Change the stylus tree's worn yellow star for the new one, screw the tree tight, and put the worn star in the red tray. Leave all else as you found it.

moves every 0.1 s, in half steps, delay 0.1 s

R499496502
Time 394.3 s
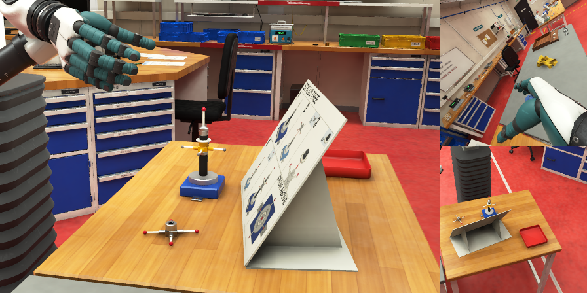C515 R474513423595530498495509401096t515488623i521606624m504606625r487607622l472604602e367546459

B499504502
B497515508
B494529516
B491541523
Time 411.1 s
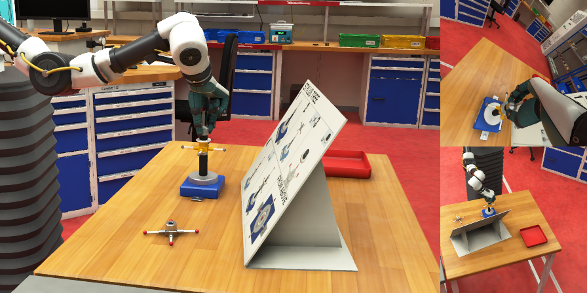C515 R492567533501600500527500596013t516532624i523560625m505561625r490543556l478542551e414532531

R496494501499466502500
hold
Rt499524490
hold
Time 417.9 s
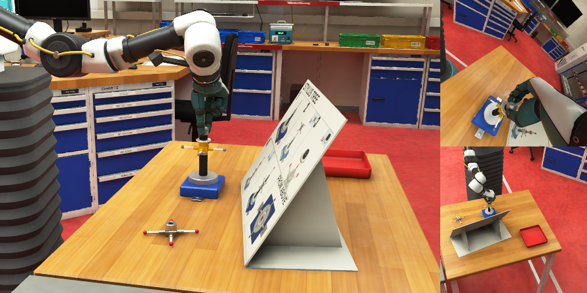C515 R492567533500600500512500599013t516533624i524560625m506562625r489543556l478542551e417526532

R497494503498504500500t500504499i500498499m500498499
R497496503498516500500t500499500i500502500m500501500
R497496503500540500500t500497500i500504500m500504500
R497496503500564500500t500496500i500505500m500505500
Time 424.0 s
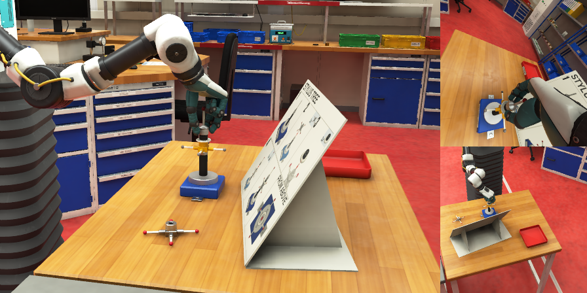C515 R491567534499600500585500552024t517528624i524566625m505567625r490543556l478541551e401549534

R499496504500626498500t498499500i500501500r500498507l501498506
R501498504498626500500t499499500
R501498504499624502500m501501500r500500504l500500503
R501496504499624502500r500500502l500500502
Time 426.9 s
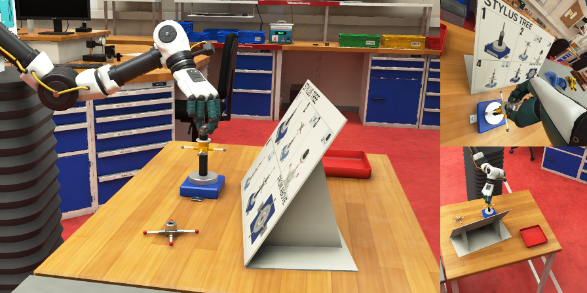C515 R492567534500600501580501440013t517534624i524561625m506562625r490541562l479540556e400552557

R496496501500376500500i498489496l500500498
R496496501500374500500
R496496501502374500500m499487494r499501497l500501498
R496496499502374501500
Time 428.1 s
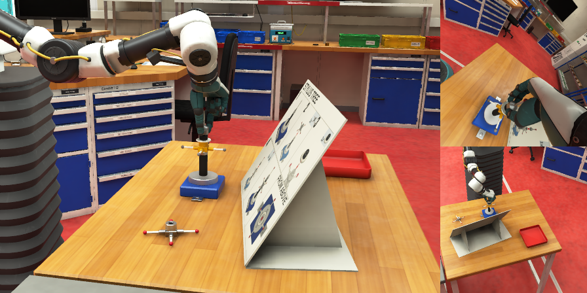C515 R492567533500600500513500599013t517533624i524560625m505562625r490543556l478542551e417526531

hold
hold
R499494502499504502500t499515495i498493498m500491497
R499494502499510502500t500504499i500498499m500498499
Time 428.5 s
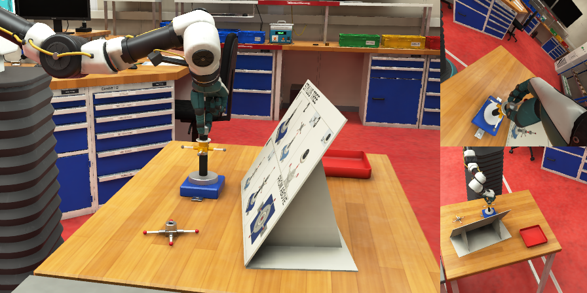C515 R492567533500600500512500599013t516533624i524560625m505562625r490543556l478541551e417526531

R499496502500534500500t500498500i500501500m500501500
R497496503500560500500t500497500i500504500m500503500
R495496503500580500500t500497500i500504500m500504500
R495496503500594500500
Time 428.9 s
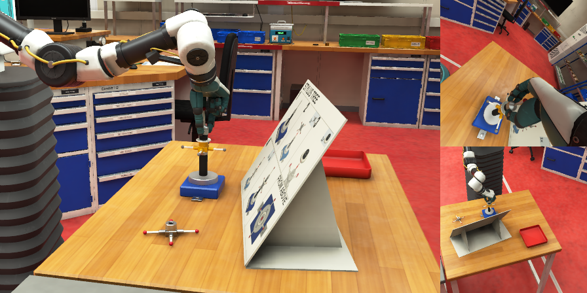C515 R492567533500600500538500593019t516530624i524563625m506565625r490543556l478541551e410537530

R497498503500606500500t500498500i500501500m500501500r500500501l500500501
R498498507500614500500t500498500i500501500r500498504l501499504
R499498506500616500500t499498500r500499503l500499503
R499498506500616500500i500502500m501501500r500498506l501498505
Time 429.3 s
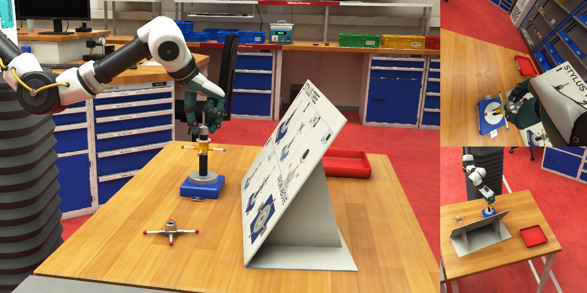C515 R491567534500600500589500546023t516528624i524566625m506567625r490542558l478541553e400551537

R499498504500616500500i500501501r500500504l500500503
R499496504498616500500r500500504l500500503
R501498504498616500500r500500502l500500502
R501496504498616500500r500500502
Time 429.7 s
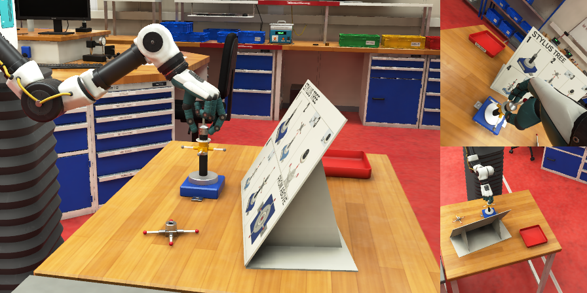C515 R492567534500600501596500472025t515527624i524567626m507568625r490541563l478540557e399553553

R501498504499616502500t500499500r500500502l501500501
R501496504499616502500r500500502l501500501
R500496502497616503500r500499501
R500496502497610503500
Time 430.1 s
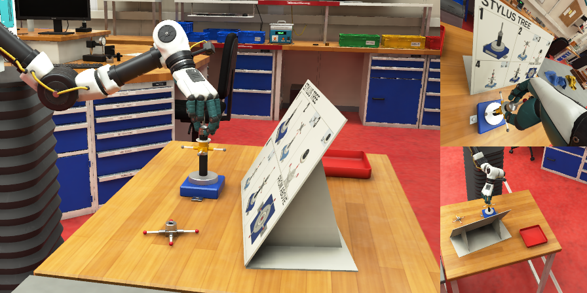C515 R492567534501600501541501409026t515526624i524567626m507568625r490541566l479540559e406545563

R499496502499604502500l500499501
R498494500498584500500
R498494500500562500500
R498496500500548500500
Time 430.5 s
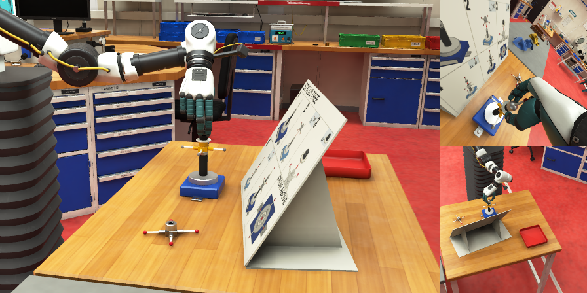C515 R493567534500600500484500401026t515526624i524567626m507568625r490540566l479539560e417530563

R496496501500542500500
R498496500500540500500
R496494501500536500500
R496494501500522500500
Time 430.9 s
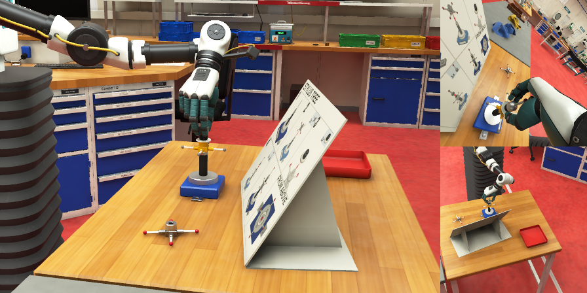C515 R493567534500600500458500409026t515526624i524567626m507568625r490540566l479539560e423516562

hold
hold
hold
R497496503
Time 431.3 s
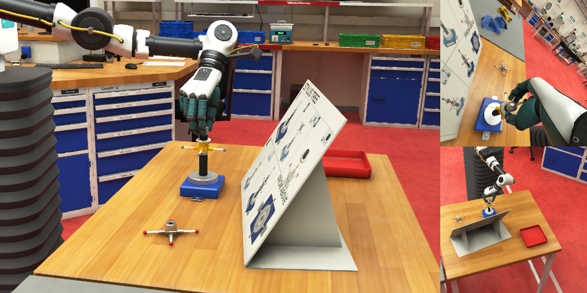C515 R493567534500600500455500411026t515526624i524567626m507568625r490540566l479539560e424513562

Rt500502500i500496500m500498500
Rt500504500i500494500m500495500
Ri500494500
R497496503500494500500t500504500m500495500
R497496503500488500500t500503500m500500499
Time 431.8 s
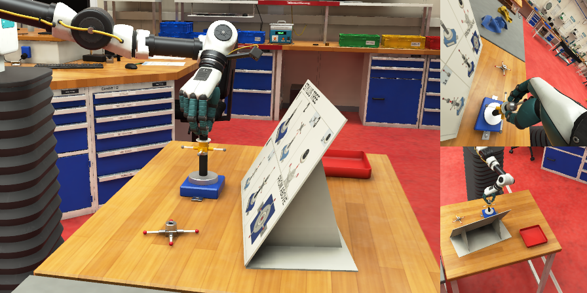C515 R493567534500600500455500411019t515530624i524562626m507565626r490540566l479539560e424513562

R497496503500474500500t500503500m500501499
R497496503500458498500t500505498i499495498m500495498
R495498503500446500500t501513496i498490497m499489497r500500497l501500498
R495496503500442500500t501519493i498488496m499487496
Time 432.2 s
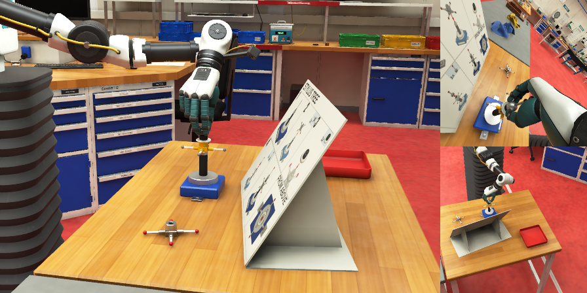C515 R493567534500600500474500403015t516532624i524560625m507564625r490540566l479539560e418528563

R495496505500430500500t501521492i498488495m499488495r500500497l501500497
R495496505500412500500t500524491i497487495m500488495r500500497l501500497
R495496505500396500500r500500497
R493496504500386500500r500500497l500500498
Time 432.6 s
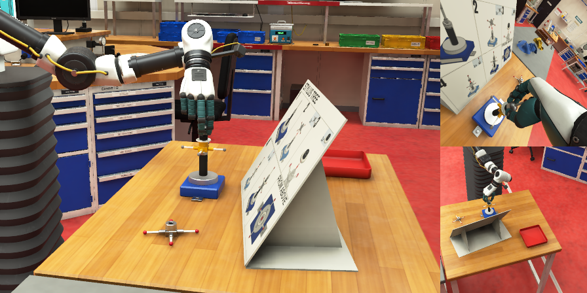C515 R493567534499600501533501405013t517533624i524559625m507562625r490540561l480539556e408543563

R493496504500382498500r500500497l500500498
R494496501500380498500
R494496501500380500500t499522491r500501498l500501498
R494496499500380500500
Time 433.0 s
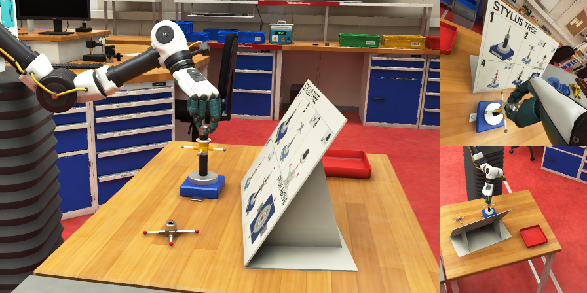C515 R492567534500600500585500448013t517533624i524559625m507563625r491540559l479539554e399553556

R496496499502380500500
R496496499502378500500t499522491m499487494r499501499l500501499
R496496499502378501500
R498496499500380502500
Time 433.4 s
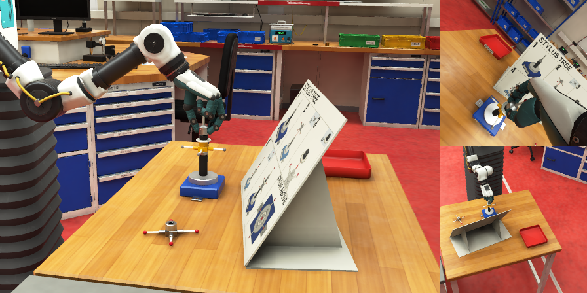C515 R492567534500600499594500533013t516533624i523559625m507563625r490541557l479540552e399552538

R497496497502382501500r500501499l500501499
R497496497502382501500
R499494496502392501500
R500494498502416500500t499523491m499488495r500501499
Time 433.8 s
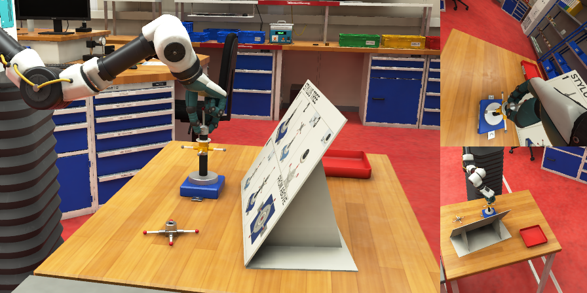C515 R491567534500600499552501585013t516533624i523558625m507562625r490542556l478541551e410538530

R500494498502438500500
R500496498502448500500
R500496500500450502500
R500494500500460502500
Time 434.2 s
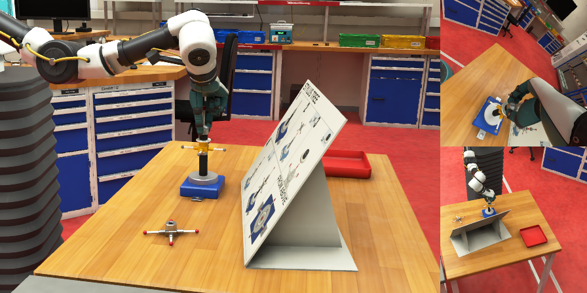C515 R491567533500600500512500599013t516533624i523559625m506562625r490543556l478541551e418524532

hold
R500494500500494500500
hold
hold
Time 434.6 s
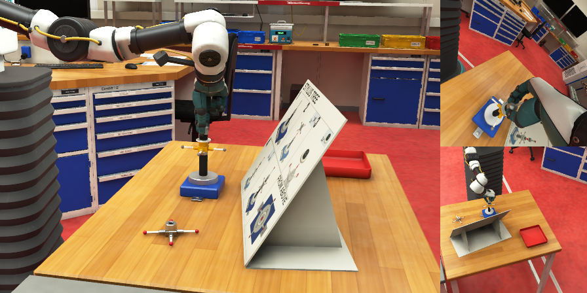C515 R491567533500600501497499600013t516533624i523559625m506562625r490543556l478541551e421517533

R500494502498504500500t498516494i499492497m500491497
R500494502498510500500t499505498i500498499m500497499
R500496502500528500500t500499500i500501500m500501500
R498496500500546500500t500497500i499503500m500503500
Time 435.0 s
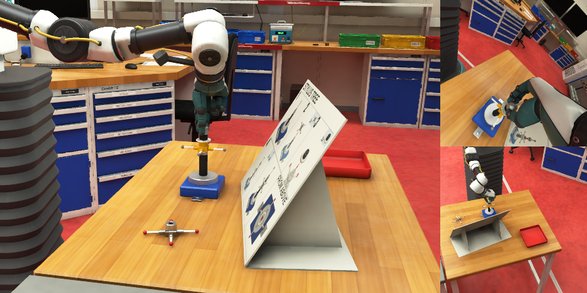C515 R492567533500600500501500600015t516532624i524559625m507563625r490543556l478541551e420521533

R498496500500556500500t500496500i499505500m500505500
R496494501500560500500
R497496503500576500500t500498500m500502500
R495496505500596500500m500499500
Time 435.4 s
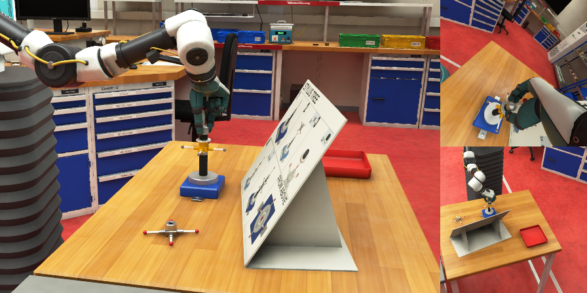C515 R492566533500600500537500593024t516528624i523565625m507568625r490543556l478541551e410537530

R495498505500610500500i500501500r500500501
R498496507500618498500i500502500r500499502l500499501
R499496506500620498500t499499500r500499504l500499503
R501496506500622500500l500499503
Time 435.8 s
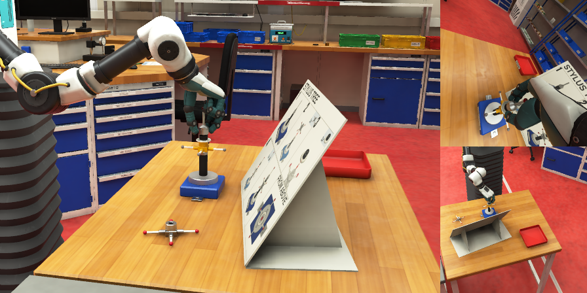C515 R491567534500600500593500536024t516527624i523566625m507567625r490542558l478541552e400551537

R501496504500622500500m500501500r500499503l501498503
R501498504498620500500l501499505
R499498504498620500500r500500502
R501496504498620500500t500500501i501501500r500500502
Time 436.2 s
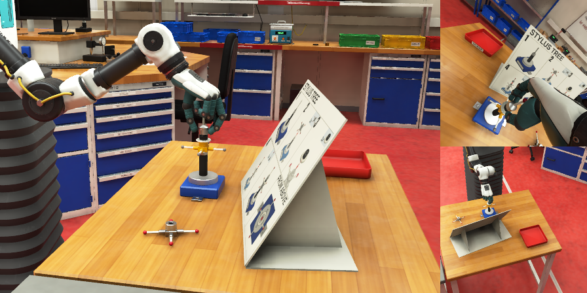C515 R492567534500600501594500467025t515527624i523567625m507567625r490541561l479539557e399553555

R501496504498620500500r500500502l500500502
R501496504499622502500r500500502
R501496504499618502500r500500502
R500496502499610502500r500500502
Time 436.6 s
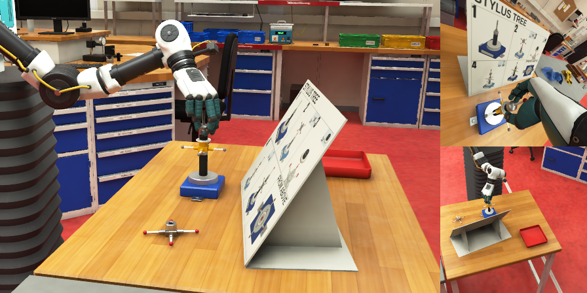C515 R492567534501600501542501409026t515527625i524568625m507568625r490541563l478539559e407543563

R500494500499596502500r500500502
R498494500498574500500
R498494500498554500500r500499501
R496496501500544500500
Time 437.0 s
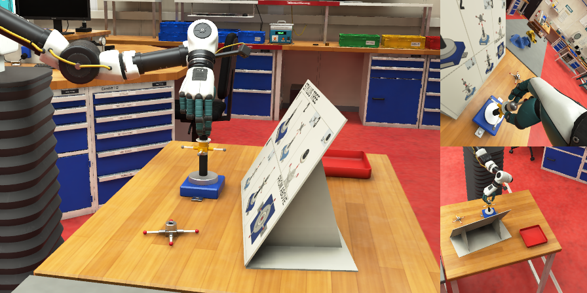C515 R493567534500600500481500402026t515527625i524568625m507568625r490541566l478539559e417529563

R498494500500542500500
R498496500500542500500
R496496501500530500500
hold
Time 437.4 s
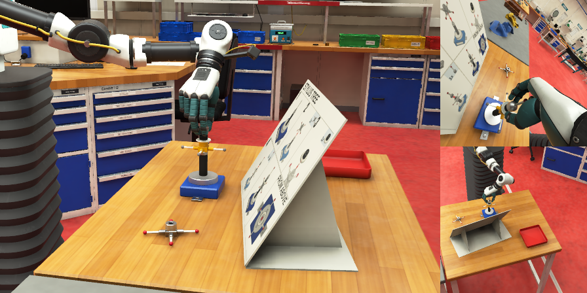C515 R493567534500600500458500409026t515527625i524568625m507568625r490540566l478539559e423514562

R495496503
R497494503500500500500
hold
R497496503
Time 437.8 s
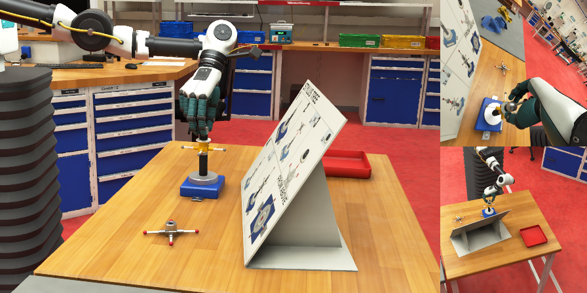C515 R493567534500600500455500411026t515527625i524568625m507568625r490540566l478539559e424512562

Rt500506500i500495500m500495500
hold
R496496501500496500500t500506500i500495500m500495500
R496496501500492500500t500502499i499499500m500499499
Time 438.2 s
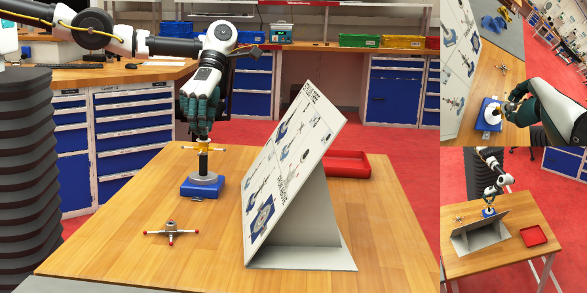C515 R493567534500600500455500411018t515531625i524564625m507564626r490540566l478539559e424513562

R497496503500482500500t501512496i499495498m499494497r500501498l500500499
R497496503500466500500t502522491i498491496m499490495r500500497l501500497
R497496503500450500500t502527489i498488495m499487494
R495496503500444500500t501520493i499491498m500490496r500500497l501501497
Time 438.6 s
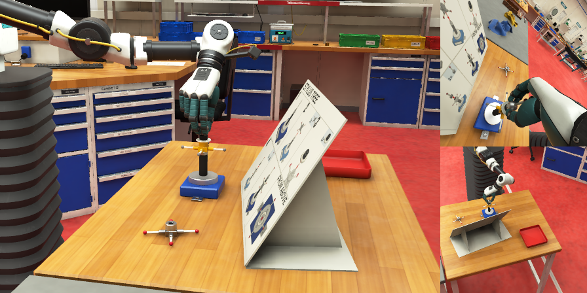C515 R493567534500600500470500405014t516534624i524562624m506563625r490540564l479539558e419525563

R494494501500438498500t500516495i499493499m500491497r500500497l501500498
R496496501500422498500i499493498r500500497l500500498
R496496501500404500500t499516494r500500497l500500498
R496496501500390500500t499518493i498493497m500491496l500500498
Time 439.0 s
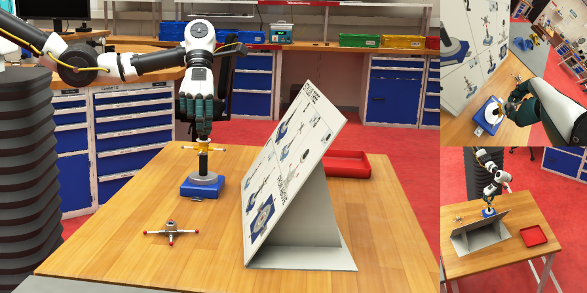C515 R492567534500600501524501403014t517533624i524561625m505563625r491540560l479540554e409541563

R496496501500384500500t499521492i498491497m500490496r500501497l500501498
R496496501500380498500t500523491i498490497m500489495l500501498
R496496501500380498500t499524490m500488495
R496496501500380498500i498490496r499501499l500501499
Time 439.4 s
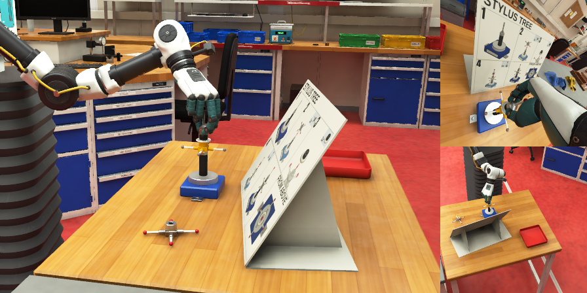C515 R492567534500600501579501439013t517534624i524561625m505563625r491541557l479541552e400552557

R496496501500380500500l500501499
R498496500500380500500
R498496500500378500500r500501499
R498494500502380500500
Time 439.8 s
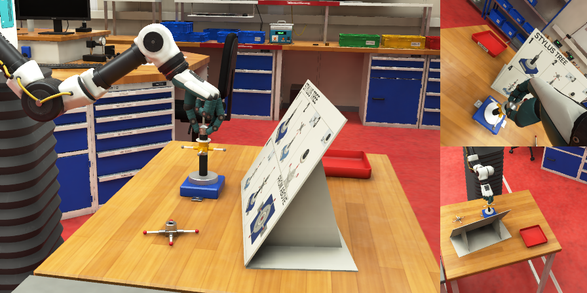C515 R491567534500600499597500524013t516534624i523561624m505563625r490542556l478542551e399552540

R498494500502380501500
R500494500502380501500
R500494500502386501500
R498494500502404501500t498523491r500501500
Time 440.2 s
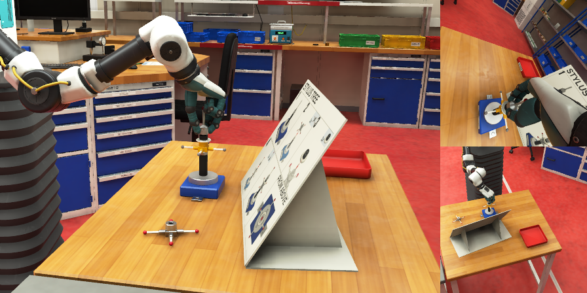C515 R491567533500600499560501580013t516534624i523561624m505562625r490542556l478542551e408540530

R499494502502428501500
R499494502502444501500
R499494502500448500500
R499494502500452500500
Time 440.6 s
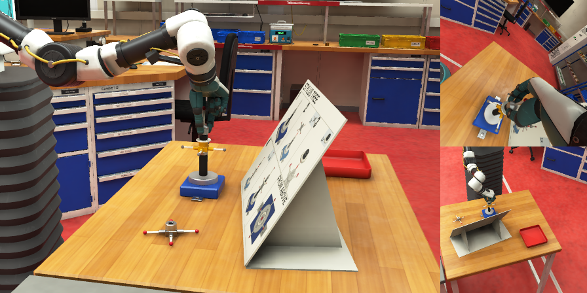C515 R492567533500600500516500599013t516534624i523561624m505563625r490543556l478542551e417526532

R499494502500470502500
hold
Rt497523491
R497494505500500500500
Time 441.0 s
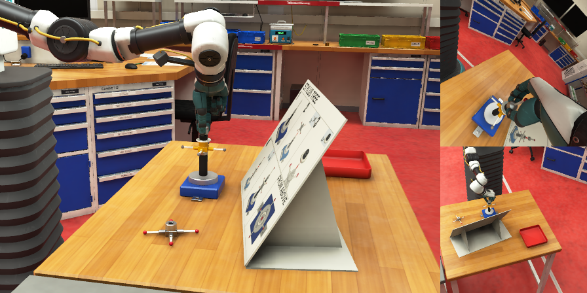C515 R492567533500600500498500600013t516534624i523562624m505563625r490543556l478542551e421517533

hold
hold
Rt497522491i499490497
R497494505498504500500t498511497i499495499m501494498
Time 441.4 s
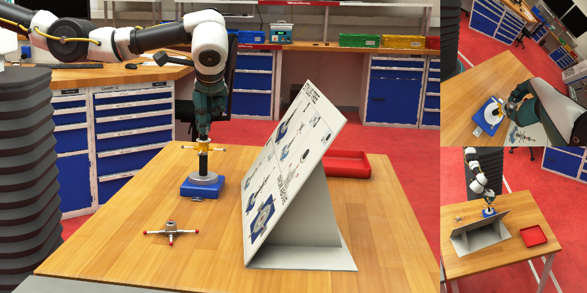C515 R492567533500600500498500600013t515534624i523561624m505563625r490543556l478542551e421518533

R497494505498510500500t500499500i500501500m500501500
R497496505500526502500t500498500i499503500m500502500
R497496503500544502500t500496500i500505500m499505500
R497496503500556502500
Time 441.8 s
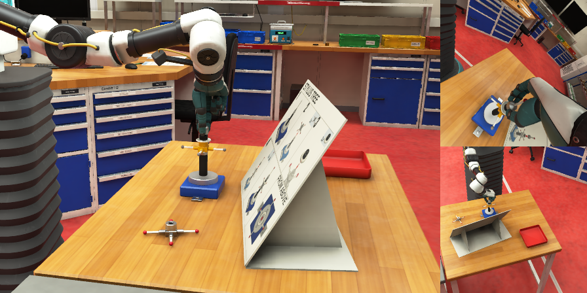C515 R492567533500600500513500599020t515530624i523565625m505565625r490543556l478542551e417526532

R495496503500558500500m500501500
R495496505500574500500t500498500i500499500r500499502l500499501
R495496505500596500500t500498500i500499500m501500500r500497504l500499503
R497496505500612500500t500498500i500500501r500498506l501497504
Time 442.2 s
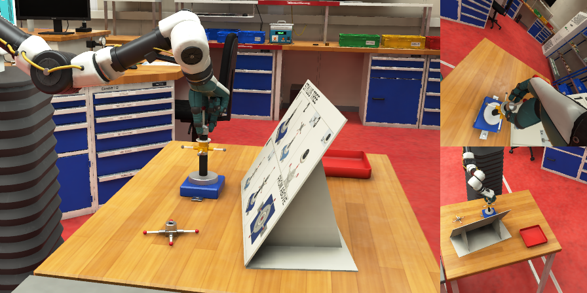C515 R492567533499600499558501581023t515528624i524566625m505566625r490541558l478541552e407542530

R497496505502618500500r500499504l501499505
R499496506500620500500t500499500i500501500
R499496504500622500500r500500502l500500503
R501496506498622500500r500500502
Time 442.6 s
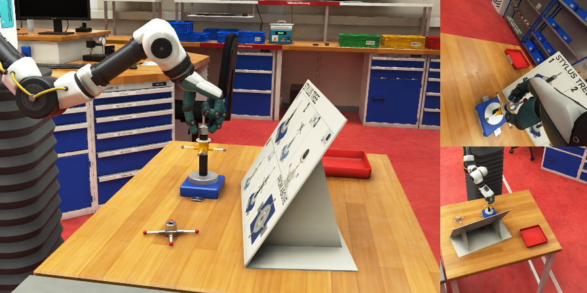C515 R491566534499600501599500516025t515527624i524567625m506567625r490540562l479539557e399553541

R501498504498620500500r500500502l500500502
R501498504498620500500r500500502
R501496504498622500500r500500502
R501496504496620501500
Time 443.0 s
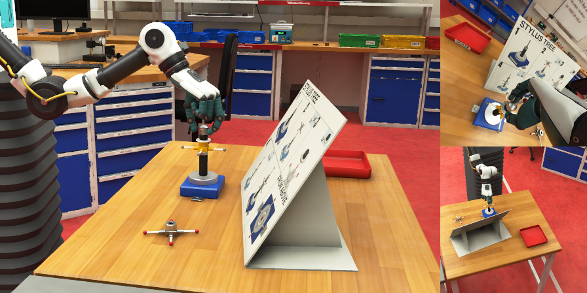C515 R492567534500600502586500449026t515527624i524567625m506567625r490540565l479539559e400552558

R501496504497622503500
R500496502499616502500
R500494502499612502500
R498494500498596500500
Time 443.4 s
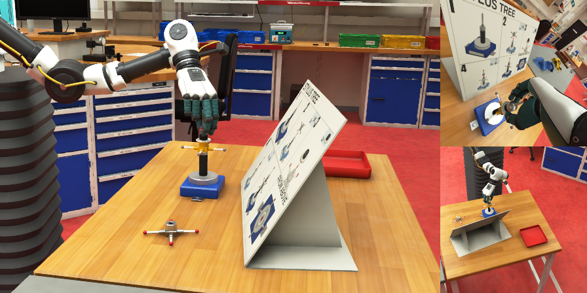C515 R492567534500600501525501403026t515527624i524567625m506567625r490540566l479539559e411539563

R498494500498574500500
R496496501500554500500
R498494500500544500500
R499496502500542500500
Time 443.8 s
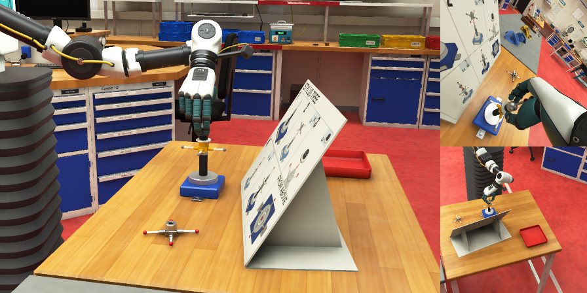C515 R492567534500600500477500403026t515527624i524567625m506567625r490540566l479539559e419526563

R499496502500540500500
R496494501500530500500
R496494501500516500500
hold
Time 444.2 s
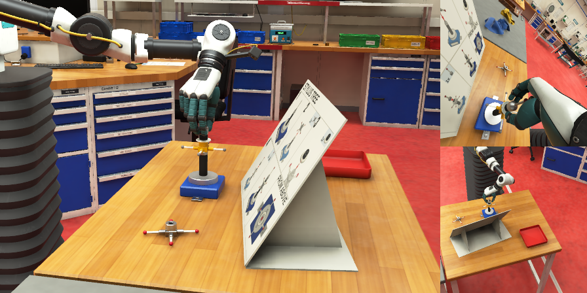C515 R493567534500600500455500410026t515527624i524567625m506567625r490540566l479539559e424513562

hold
hold
R496496501500498500500t500505500i500496500m500495500
R496496501500496500500
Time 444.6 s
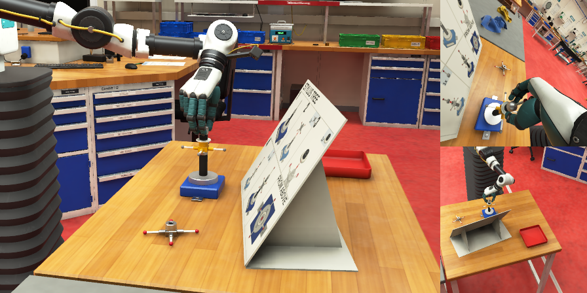C515 R493566534500600500455500411025t515527624i524567625m506567625r490540566l479539559e424512562

R497496503500492500500i500496500
R497496503500486500500t500504500i500496500m501500500
R495498505500470500500t500504499i500499500m500497499
R495496503500454500500t501512496i499495498m500493497r500500498l500500498
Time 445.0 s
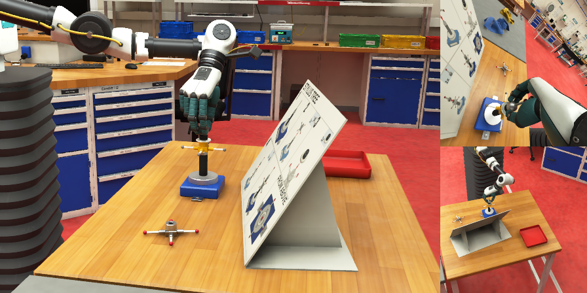C515 R493566534500600500461500408017t515531625i524562625m506564626r490540566l479539559e421520562

R495498503500444500500t502517494i499493497m499489496r500500497
R495496503500440500500t501520492i498490496m500488495l501500497
R495496503500424498500t500522492i498489497m500488495r500500497
R495496503500406498500t500522491i498489496r500500497l501501498
